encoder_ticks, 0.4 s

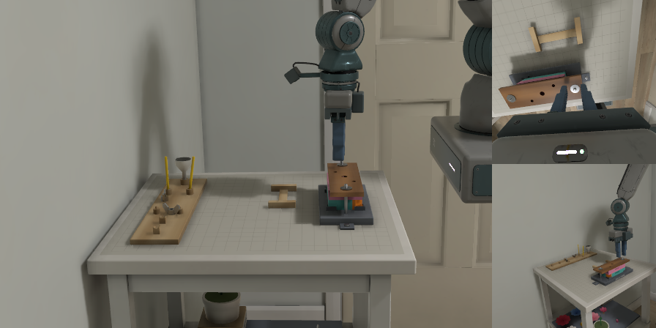R joints -21 19 3 135 -2 26 31, 382 139 905, 1 0 -100, -9 -100 0, 26. Torso joints 525. Base. Camera 439 1438 1242, 9 -96 -26, -100 -8 -4
1814,2260,2082,3578,2021,2348,2396,26,525,0,0,2048

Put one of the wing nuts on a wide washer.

1851,2343,2088,3359,2019,2484,2329,41,525,0,0,2048
